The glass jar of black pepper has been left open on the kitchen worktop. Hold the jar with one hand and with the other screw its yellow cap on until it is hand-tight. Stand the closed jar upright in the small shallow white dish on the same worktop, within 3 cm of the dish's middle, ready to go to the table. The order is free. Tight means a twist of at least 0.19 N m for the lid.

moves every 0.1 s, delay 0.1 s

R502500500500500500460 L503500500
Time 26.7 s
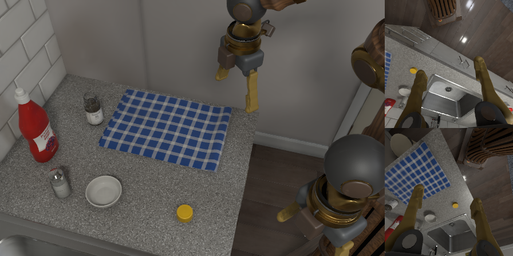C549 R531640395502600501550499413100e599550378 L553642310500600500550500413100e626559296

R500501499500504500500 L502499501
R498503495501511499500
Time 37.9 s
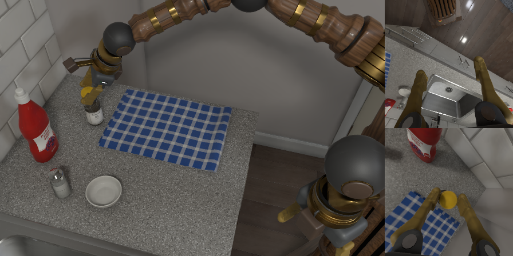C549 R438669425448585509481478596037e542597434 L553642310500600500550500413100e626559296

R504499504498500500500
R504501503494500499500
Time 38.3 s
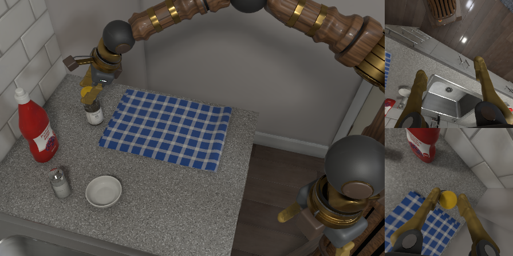C549 R438670425449586506480482596037e542598435 L553642310500600500550500413100e626559296

R505502502484500497500
R506503502487500497500
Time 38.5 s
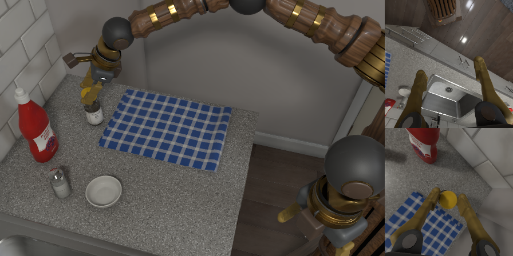C549 R438670425451587499480490597037e542601438 L553642310500600500550500413100e626559296

R506502501492500499500
R506502500496500500500
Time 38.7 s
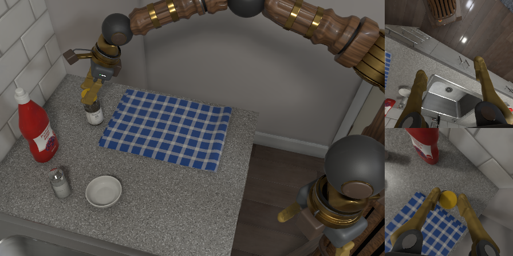C549 R438671425452588492480498598037e542604440 L553642310500600500550500413100e626559295

hold
hold
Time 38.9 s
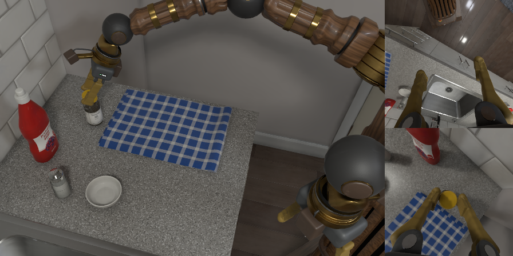C549 R438672425452587490480500598037e542605441 L553642310500600500550500413100e626559295

hold
R505497501501500500540
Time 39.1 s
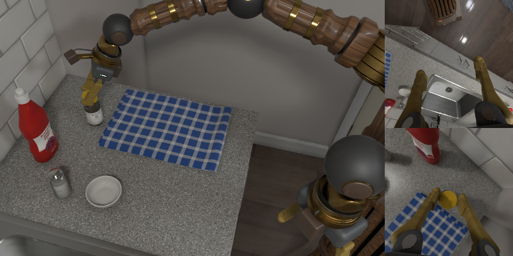C549 R438672425452587490480500598037e542605441 L553642310500600500550500413100e626559295

R505497501501500500540
R505497501500500500540
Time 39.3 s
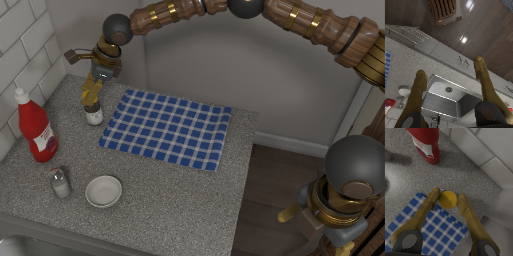C549 R438672425452587490480500598051e541605441 L553642310500600500550500413100e626559296

R506497501500501500529
hold
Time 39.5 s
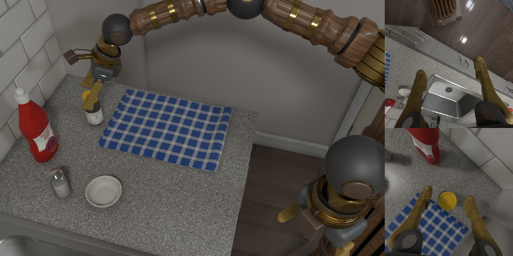C549 R438672425453587490480500598080e541605441 L553642310500600500550500413100e626559296

hold
hold
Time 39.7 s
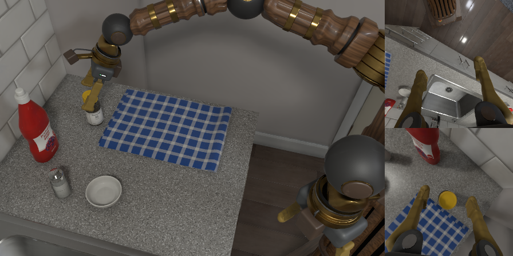C549 R438672425453587490480500598080e541605441 L553642310500600500550500413100e626559296

hold
R505500502500500505500
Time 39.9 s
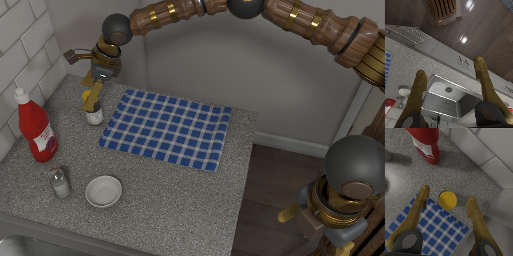C549 R438672425453588490480500598080e541605441 L553642310500600500550500413100e626559296

R503502502499500510500
R502506502497500517500
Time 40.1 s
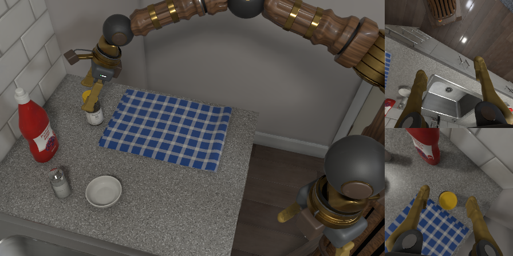C549 R438673425449586490480500598080e542605442 L553642310500600500550500413100e626559296

R502509501496500522500
R502513499495499527500e500499498
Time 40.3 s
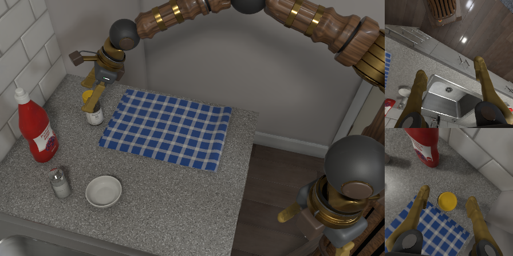C549 R437674425443581489480500598080e543604444 L553642310500600500550500413100e626559296

R503515496493499530500
R503516496492499531500
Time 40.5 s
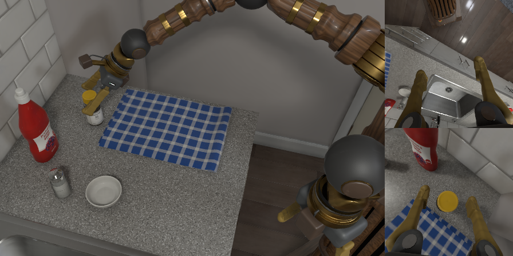C549 R437677425431572487480499598080e545603447 L553642310500600500550499413100e626559296

R502514498493499532500
R502513500494499531500
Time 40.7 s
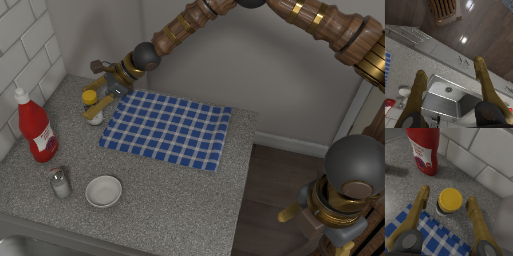C549 R436680425420558484480500598080e544600442 L553642310500600500550500413100e626559296

R501511502494500529500
R501508503495500524500
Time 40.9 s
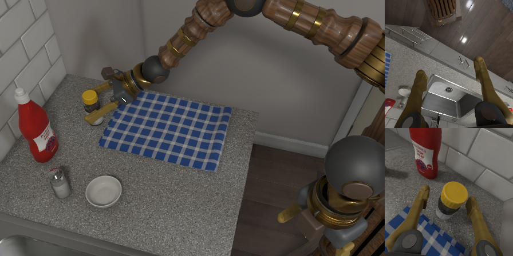C549 R436683424410540481479500598080e540603435 L553642310500600500550500413100e626559296

R502505503497500518500
R502501502498500512500
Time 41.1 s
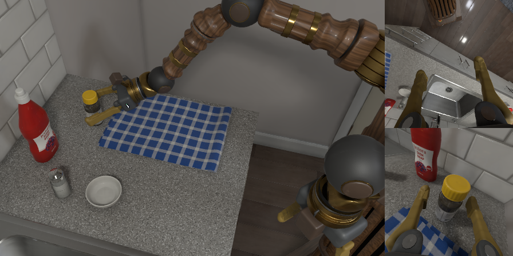C549 R436684425407531481480500598080e539606434 L553642310500600500550500413100e626559296

hold
hold
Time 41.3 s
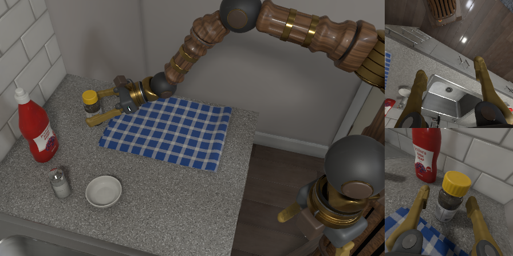C549 R436685425405525480479499598080e538610434 L553642310500600500550500413100e626559296

hold
hold
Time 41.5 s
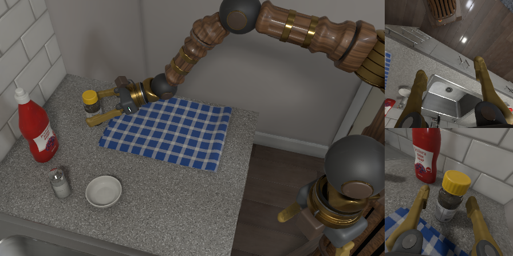C549 R436685425405523480480500598080e538611434 L553642310500600500550500413100e626559296

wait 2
R502498502
R502497502
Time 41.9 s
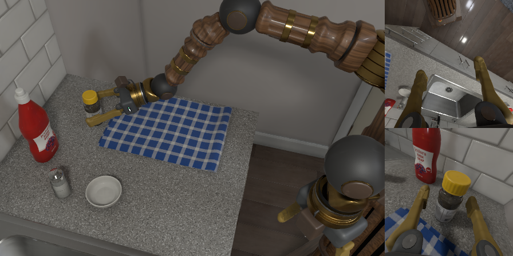C549 R436685425405523480480500598080e538611434 L553642310500600500550500413100e626559296

hold
hold
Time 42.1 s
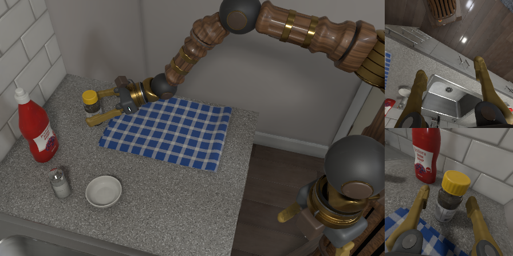C549 R436685425405523480480500598080e538611434 L553642310500600500550500413100e626559296

hold
R503498501500500500460
R503498501500500500460
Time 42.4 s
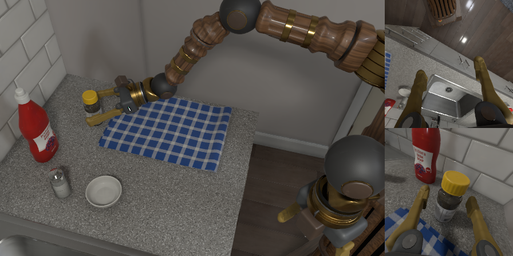C549 R436685425405523480480500598078e538611434 L553642310500600500550500413100e626559296

R502498501500500500460
R502498501500500500460
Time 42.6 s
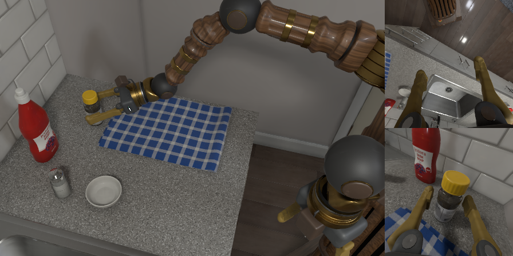C549 R436685425405523480480500598045e538611434 L553642310500600500550500413100e626559296

R502498501500500500460
R502498501500500500490
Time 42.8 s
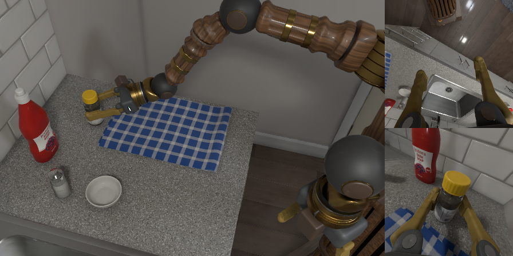C549 R436685425405523480480500598038e538611434 L553642310500600500550500413100e626559296

R502498501500500500490
R502498501501500500490
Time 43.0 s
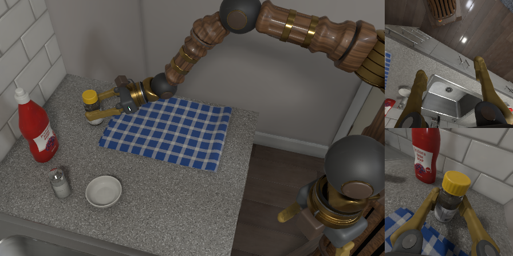C549 R436685425405523480480500598038e538611434 L553642310500600500550500413100e626559296

hold
hold
R502498501500500500500
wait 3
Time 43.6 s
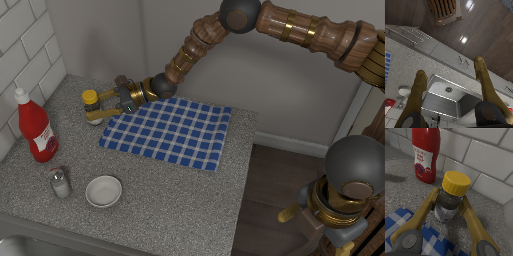C549 R436685425405524480480500598038e538611434 L553642310500600500550500413100e626559296

hold
R503493501
R503486501
R502477501
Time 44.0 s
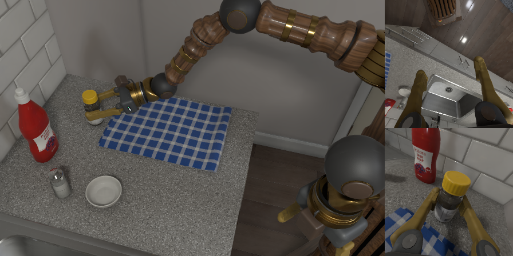C549 R436684425405524480480500598038e538610435 L553642310500600500550500413100e626559296

R502471500
R502472501 L502499501
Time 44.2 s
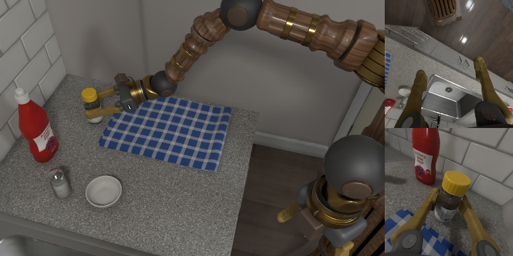C549 R436682425405524480480500598038e539608435 L553642310500600500550499413100e626559296

R502477501
R502485501
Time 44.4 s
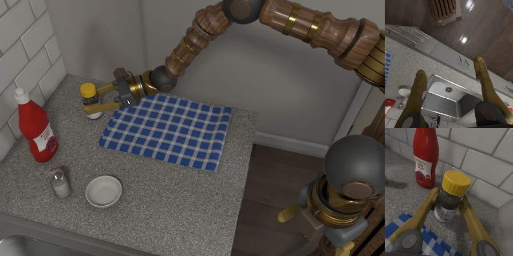C549 R436677425405524480480500598038e540605436 L553642310500600500550500413100e626559296

hold
hold
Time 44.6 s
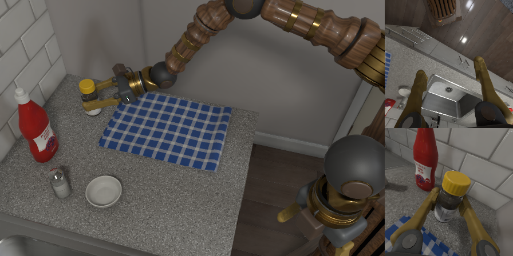C549 R436675425405524480480500598038e541603437 L553642310500600500550500413100e626559296

hold
R503497501
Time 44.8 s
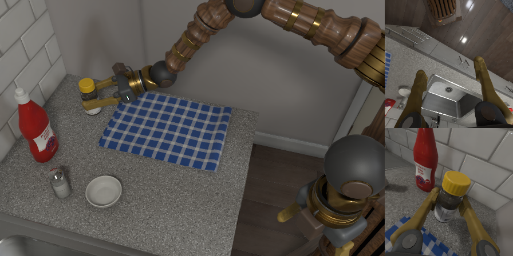C549 R436674425405524480480500598038e541602437 L553642310500600500550500413100e626559296

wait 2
Le484514487
Le482520474
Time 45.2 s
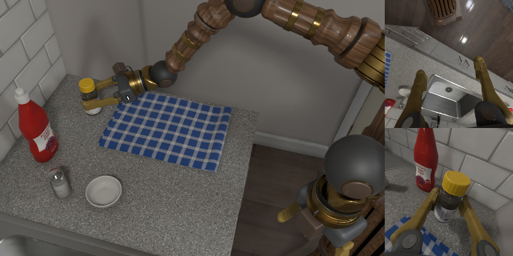C549 R436674425405524480480500598038e541602437 L553642310500600500550499413100e626559295

Le480526462
Le479533455
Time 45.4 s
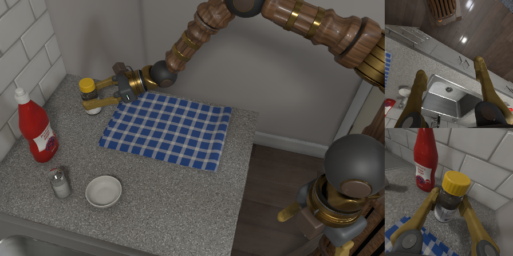C549 R436674425405524480480500598038e541602437 L553642310500600499550499413100e625559293

Le478537455
Le477541457
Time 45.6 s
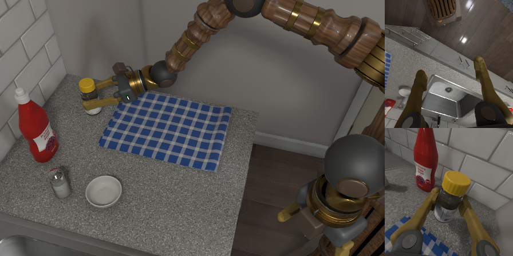C549 R436674425405524480480500598038e541602437 L553642310501600500550499413100e624562287

Le476545460
Le476548464
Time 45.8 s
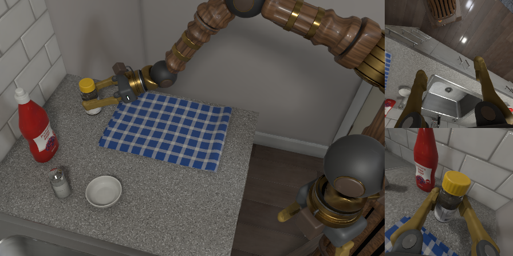C549 R436674425405524480480500598038e541602437 L553642310500600500550499413100e622567280

Le476551468
Le476553473
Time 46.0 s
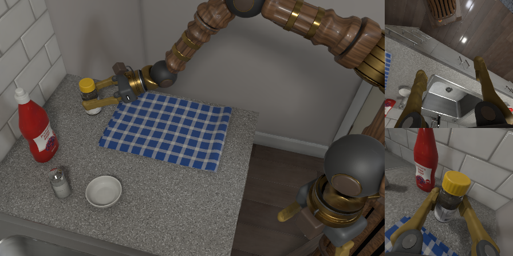C549 R436674425405524480480500598038e541602437 L553642310500600500550499413100e620572273

Le476554478
L502499501500500500460e476556483
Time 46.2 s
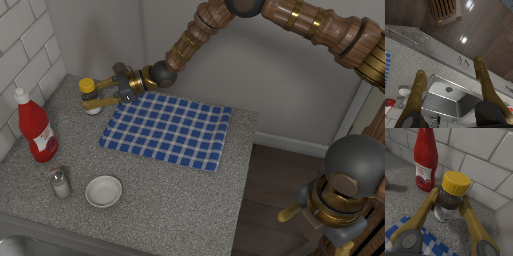C549 R436674425405524480480500598038e541602437 L553641310500600500550500413100e617579268

R505497497 L501500502500498500500e479547491
R511498492500498500500 L499501503500495500500e483533499
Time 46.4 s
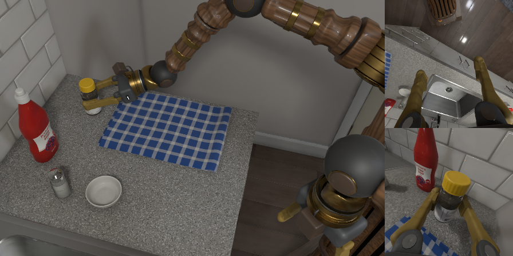C549 R436674425405524480480500598038e541602437 L553641310500600500550500413099e615587265

R520498482500496500500 L497501506500491500500e487518506
R529498473500493500500 L496501509500488500500e488510511
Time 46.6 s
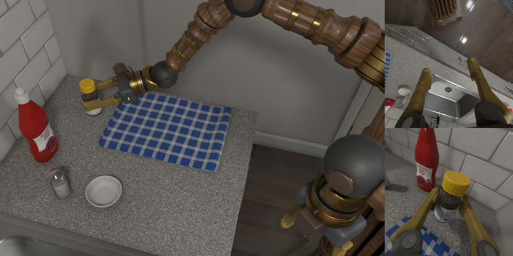C549 R437674424405524480479500598038e541601437 L553642310500600500551500414067e612592263

R538497464500491501500 L494502511500484500500e487507515
R544498457500489500500 L491503513500480501500e485507518
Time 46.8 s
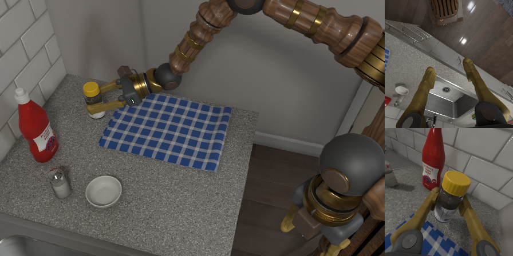C549 R442674419406524476475500597038e542598436 L551642312501600500558499419060e611593265

R549498453500488500500 L488504515500476501500
R551498451500487500500 L487504517500473501500
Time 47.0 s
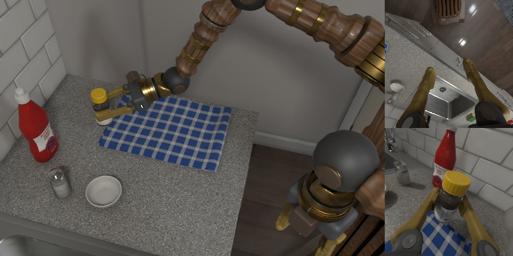C549 R447674413407524472471500596038e542596436 L550642313501600500565499424060e610593266

R552498450500487501500 L486505519500471500500
R552498450500486501500 L485506519500469500500
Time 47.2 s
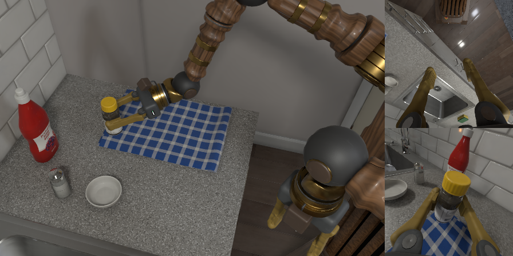C549 R455674405409524466465500594038e543593435 L548643316500600500575500434060e608593269

R552498449500486500500 L485507520500469501500e482511528
R552499449500486500500 L485507519500468501500e482513528
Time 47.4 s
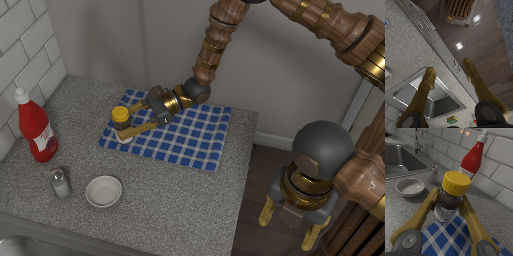C549 R463674397412523460458500591038e544591434 L545644319501600500585499448060e606592273

R552499449500487500500 L486508519500468501500e483514528
R552499449500487500500 L486508519500468501500e484513529
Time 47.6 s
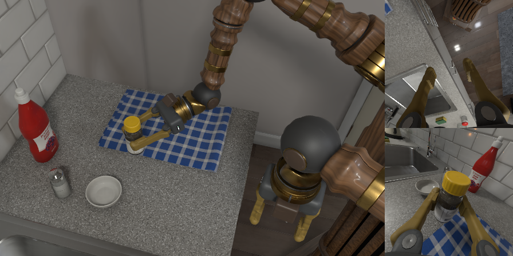C549 R471674389415524453452500588038e544590432 L542646322501600500593499464060e604593277

R553499449500487500500 L486509519500468501500e484514530
R553499450500487500500 L486510519500468501500
